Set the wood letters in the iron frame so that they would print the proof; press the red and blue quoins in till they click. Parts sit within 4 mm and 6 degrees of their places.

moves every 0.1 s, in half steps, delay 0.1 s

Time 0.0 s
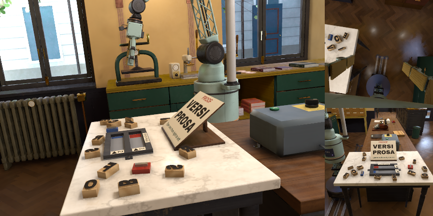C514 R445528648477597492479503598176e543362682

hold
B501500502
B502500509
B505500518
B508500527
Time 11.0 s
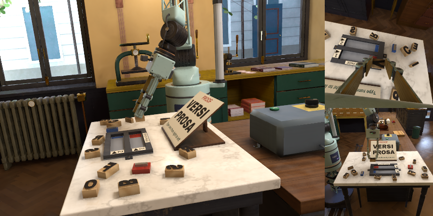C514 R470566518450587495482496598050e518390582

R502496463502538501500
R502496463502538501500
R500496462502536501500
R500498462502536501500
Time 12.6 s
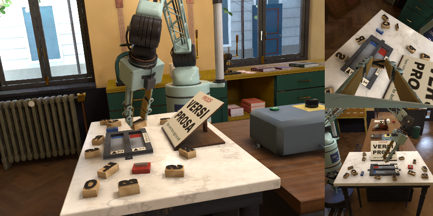C514 R471566486480586547582489556050e506429546

R495512464501536498500
R497514465499538497500
R497518465499536497500
R497520470499528497500
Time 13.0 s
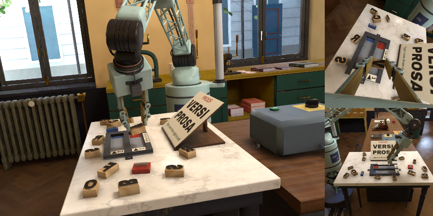C514 R471568477497586552595487528050e497445538

R496522476499520497500
R497518488500510500500
R498514495
R501508498
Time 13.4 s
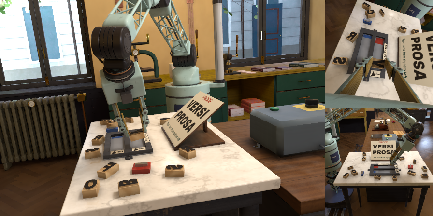C514 R470572474503585552597486519050e494451535

R500504500497500501500
R500500500
hold
hold
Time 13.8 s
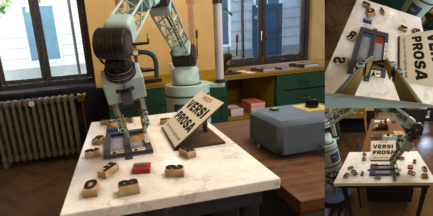C514 R470572474502586551597486519050e494451535

hold
R501510498503500499500
R502520496
R500526496
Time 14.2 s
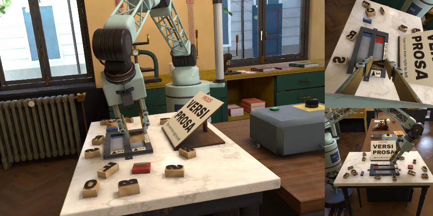C514 R470575473502585552597486519050e494453534

R499522497
R498516499499500502500
R498512499498500504500
R502512496498500514500
